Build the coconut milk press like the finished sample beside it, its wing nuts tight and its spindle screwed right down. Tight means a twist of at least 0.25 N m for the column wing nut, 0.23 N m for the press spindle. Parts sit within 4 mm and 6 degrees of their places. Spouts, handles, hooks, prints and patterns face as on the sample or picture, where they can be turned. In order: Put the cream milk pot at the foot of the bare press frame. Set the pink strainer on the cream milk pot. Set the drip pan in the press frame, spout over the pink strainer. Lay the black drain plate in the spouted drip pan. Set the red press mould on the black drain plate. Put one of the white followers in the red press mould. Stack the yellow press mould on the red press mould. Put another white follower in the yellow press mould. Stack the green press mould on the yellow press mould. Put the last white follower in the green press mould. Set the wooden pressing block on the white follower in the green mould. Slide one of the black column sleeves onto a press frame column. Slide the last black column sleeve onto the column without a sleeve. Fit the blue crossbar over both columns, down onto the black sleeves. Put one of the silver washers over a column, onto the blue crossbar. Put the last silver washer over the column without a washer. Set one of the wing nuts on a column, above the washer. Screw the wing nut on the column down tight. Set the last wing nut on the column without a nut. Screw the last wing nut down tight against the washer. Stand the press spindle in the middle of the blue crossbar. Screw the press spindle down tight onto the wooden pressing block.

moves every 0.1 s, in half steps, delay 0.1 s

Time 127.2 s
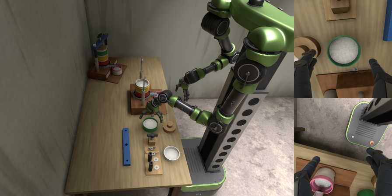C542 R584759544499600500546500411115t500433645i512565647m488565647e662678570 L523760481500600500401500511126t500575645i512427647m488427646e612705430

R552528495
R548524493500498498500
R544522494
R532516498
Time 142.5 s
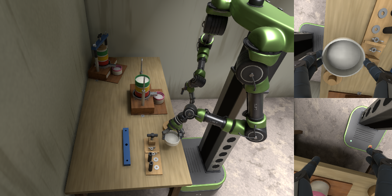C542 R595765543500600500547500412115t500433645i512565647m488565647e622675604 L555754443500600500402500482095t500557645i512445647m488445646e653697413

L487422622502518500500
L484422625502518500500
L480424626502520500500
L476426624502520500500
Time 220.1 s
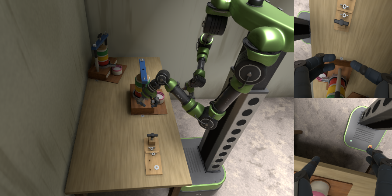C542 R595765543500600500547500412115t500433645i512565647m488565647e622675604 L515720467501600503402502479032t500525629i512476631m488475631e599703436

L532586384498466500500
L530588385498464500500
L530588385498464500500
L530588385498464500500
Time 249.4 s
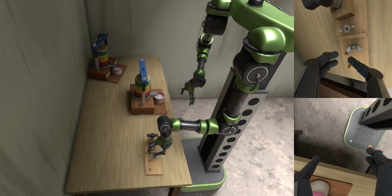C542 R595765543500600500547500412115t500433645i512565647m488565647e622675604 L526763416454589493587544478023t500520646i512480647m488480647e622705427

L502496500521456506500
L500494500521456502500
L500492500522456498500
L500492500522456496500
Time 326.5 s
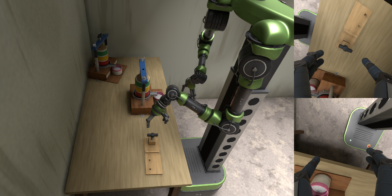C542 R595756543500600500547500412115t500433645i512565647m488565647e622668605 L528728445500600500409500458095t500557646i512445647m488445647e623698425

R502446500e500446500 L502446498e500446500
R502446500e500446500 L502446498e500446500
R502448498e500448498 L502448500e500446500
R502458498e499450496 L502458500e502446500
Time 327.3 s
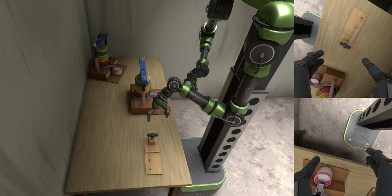C542 R595743543500600500547500412115t500433645i512565647m488565647e622652604 L529716445500600500409500459095t500557646i512445647m488445647e623682425

hold
hold
R502498500 L500506498500492500500t500496500i500503500m500504500
L498514498500484500500t500489500i500511500m500512500
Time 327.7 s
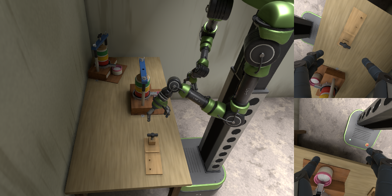C542 R595743543500600500547500412115t500433645i512565647m488565647e623652604 L528715445500600500409500458095t500556646i512445647m488445647e623682425

L498526498500470500500t500489500m500512500
L496534499500460500500t500489500i500511500m500512500
L496542499500452500500t500489500i500511500m500512500
L494546499500450500500t500488500i500512500m500512500
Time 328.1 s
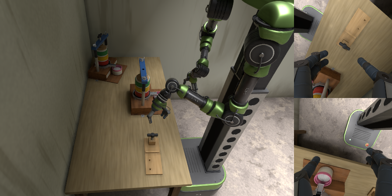C542 R595743543500600500547500412115t500433645i512565647m488565647e622652604 L528720445500600500417500444069t500544646i512457647m488458647e622682425

L496548499500448500500t500488500i500512500m500512500
L494546499500448500500t500496500i500503500m500501500
L496546499500448500500t500490498i500507499m500507499
L494546499500448500500t500496500i500504500m500504500
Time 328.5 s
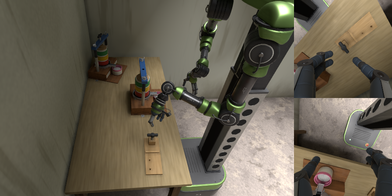C542 R595743543500600500547500412115t500433645i512565647m488565647e622652604 L527727445500600500436500423048t500533646i512467647m488468647e618683427

L494546499500448500500t500491498i500508499m500507499
L495548497500446500500t500480494i500517496m500516496
L496546499500446500500t500496499i500504499m500503499
L495548497500448500500t500507502i500497501m500496501
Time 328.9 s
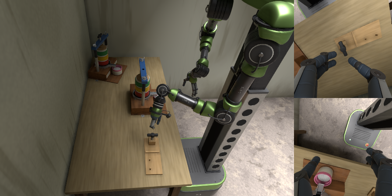C542 R595743543500600500547500412115t500433645i512565647m488565647e622652604 L526735445500600500461500408020t500517642i512480645m488480644e613682429

L494546499500448500500
L495546497500450500500
L496538499500456500500
L498528498500466500500
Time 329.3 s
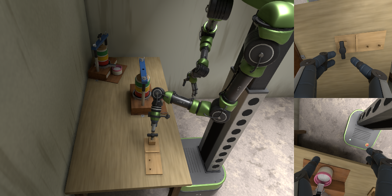C542 R595743543500600500547500412115t500433645i512565647m488565647e622652604 L525743445500600500489500401037t500528645i512474647m488473646e607682431

L498516498
L502508498500490500500
hold
hold
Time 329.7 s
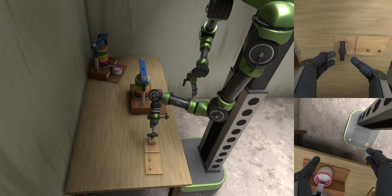C542 R595743543500600500547500412115t500433645i512565647m488565647e622652604 L524746445500600500501500400038t500528645i512474647m488473646e604682432

hold
L502518500
L502538502
L502556502
L502562502
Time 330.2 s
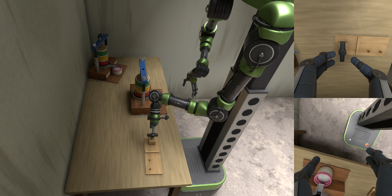C542 R595743543500600500547500412115t500433645i512565647m488565647e622652604 L524748445500600500501500400038t500528645i512474647m488473646e604682432

L502554500
L502540500
L502524498
hold
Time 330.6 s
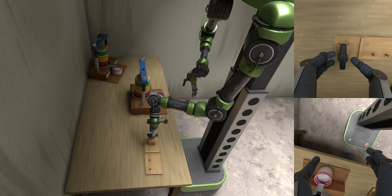C542 R595743543500600500547500412115t500433645i512565647m488565647e622652604 L524757446500600500501500400038t500528645i512474647m488473646e602681433

hold
hold
hold
Lt500495500i500505500m500504500
hold
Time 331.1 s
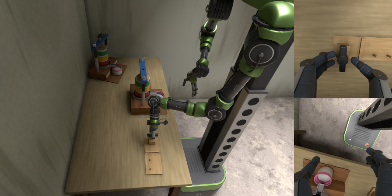C542 R595743543500600500547500412115t500433645i512565647m488565647e622652604 L524758446500600500501500400038t500528645i512474647m488473646e602681433

Lt500495500i500505500m500504500
Lt500495500i500505500m500504500
Lt500495500i500505500m500504500
Lt500495500i500505500m500504500
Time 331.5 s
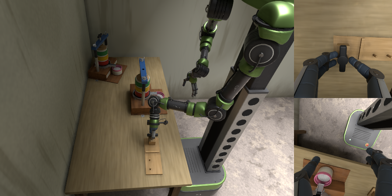C542 R595743543500600500547500412115t500433645i512565647m488565647e622652604 L524758446500600500501500400025t500521645i512480647m488478646e602681433

Lt500495500i500505500m500504500
Lt500501500i500501500m500504500
Lt500501500m500504501
Li500500499m500504500
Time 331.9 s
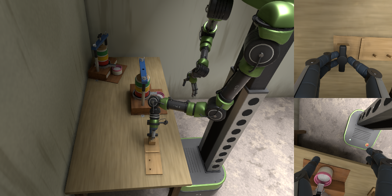C542 R595743543500600500547500412115t500433645i512565647m488565647e622652604 L524758446500600500501500400020t500520646i512482647m488482646e602681433

Lm500505500
Lt500495498i500504499m500503499
Lt500488495i500509497m500507497
Lt500482492i500514495m500512495
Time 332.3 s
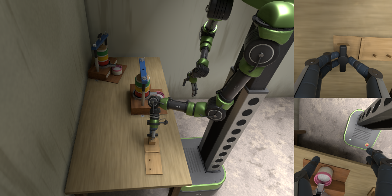C542 R595743543500600500547500412115t500433645i512565647m488565647e622652604 L524758446500600500501500400019t500519645i512483646m488485647e602681433

L502488500t500484494i500512496
L502466500t500486495m500511496
L498436502500502500500
L494402511500506500500
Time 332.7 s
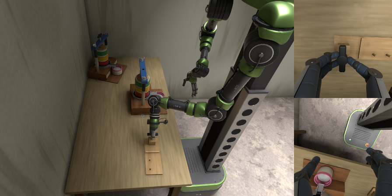C542 R595743543500600500547500412115t500433645i512565647m488565647e622652604 L524756446500600500501500400016t500517644i512484646m488485646e603681433

L483382529502516500500i500513496
L469378554502528500500t500484494i500514495m500513495
L455386575502538498500t500482493i500516494m500515494
L447396589502544498500t500481492i500517493m500516493
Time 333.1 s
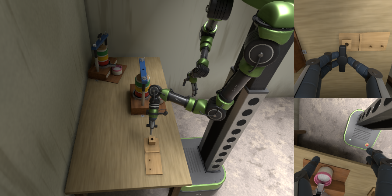C542 R595743543500600500547500412115t500433645i512565647m488565647e622652604 L521738451500600501491501400016t500517644i512484646m488485646e602681433

L440402598502548498500
L441404600504548499500
L441406602504550501500
L443406600504548501500
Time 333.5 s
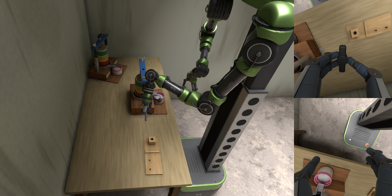C542 R595743543500600500547500412115t500433645i512565647m488565647e622652604 L511723467502600501466502406015t500517644i512484646m488485646e593679440

L443404600505548503500
L445402599503546504500
L447402601503544506500
L449400601503544508500
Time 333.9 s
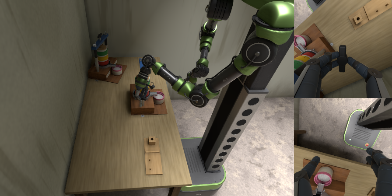C542 R595743543500600500547500412115t500433645i512565647m488565647e622652604 L502708483501600503443503418015t500517644i512484646m488485646e583674449

L453400602503542508500
L460400605503542508500
R504498497 L469402609503542506500
L479404611501540506500
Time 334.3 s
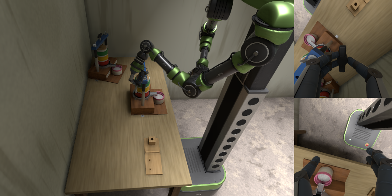C542 R595743543500600500547500412115t500433645i512565647m488565647e622652604 L494692500498600504425502434015t500517644i512484646m488485646e574666459

L489408618501540504500
L502414622498540502500
L515428627498542500500
L528444633496544501500
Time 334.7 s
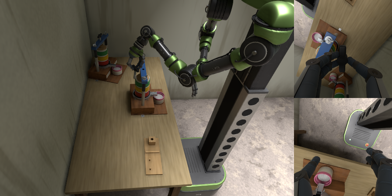C542 R595743543500600500547500412115t500433645i512565647m488565647e621652604 L492678519498600504412500453015t500517644i512484646m488485646e569657470

L543466635496546501500
L553488635496548499500
L555504622495544497500
L548510599495536497500
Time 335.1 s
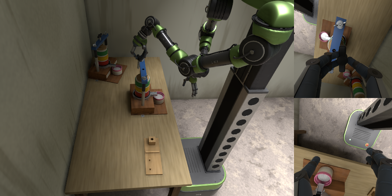C542 R595743543500600500547500412115t500433645i512565647m488565647e621652604 L498674541499600501403499476015t500517644i512484646m488485646e569648481

L536510567498524498500t500482493
L522506535
hold
hold
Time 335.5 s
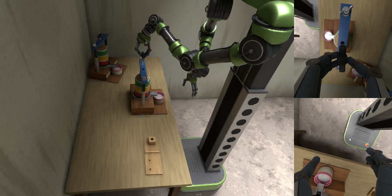C542 R595743543500600500547500412115t500433645i512565647m488565647e621652604 L503676552500600499401500489015t500517644i512484646m488485646e571644487

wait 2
Li500518492
hold
L504496497
hold
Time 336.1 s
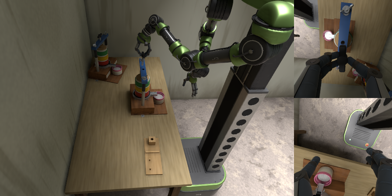C542 R595743543500600500547500412115t500433645i512565647m488565647e621652604 L504676552500600500401500490015t500517645i512484646m488485646e571644487

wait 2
L505502483502506498500
L507508470503510495500
L508516464503512493500
L508522466503510493500
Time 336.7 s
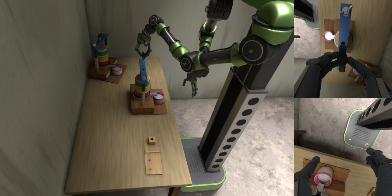C542 R595743543500600500547500412115t500433645i512565647m488565647e621652604 L504676550501600500400501492015t500517645i512484646m488485646e571646486

L506520477
L504520487
L503516495
L504516497
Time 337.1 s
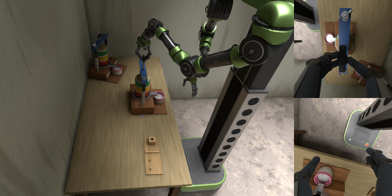C542 R595743543500600500547500412115t500433645i512565647m488565647e621652604 L505679546504600502400504496015t500517645i512484646m488485646e572650482

hold
hold
hold
hold
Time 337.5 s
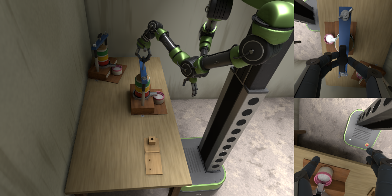C542 R595743543500600500547500412115t500433645i512565647m488565647e621652604 L505682546504600501400504496015t500517645i512484646m488485646e572651482

hold
L502498500
L502502500
L502506498
L504508497
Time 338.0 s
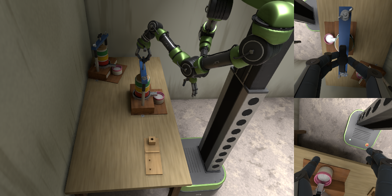C542 R595743543500600500547500412115t500433645i512565647m488565647e621652604 L505682546504600501400504496015t500517645i512484646m488485646e572651482

L504510497
hold
hold
hold
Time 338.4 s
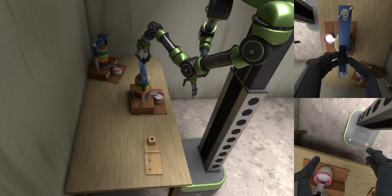C542 R595743543500600500547500412115t500433645i512565647m488565647e621652604 L505684546504600502400504496015t500517645i512485646m488485646e573651481

hold
Lt500487495i500514494m500511495
L506498497t500495499i500505499m500504499
L508498497t500501500i500499500m500499500
L510500498t500502500i500498500m500498500
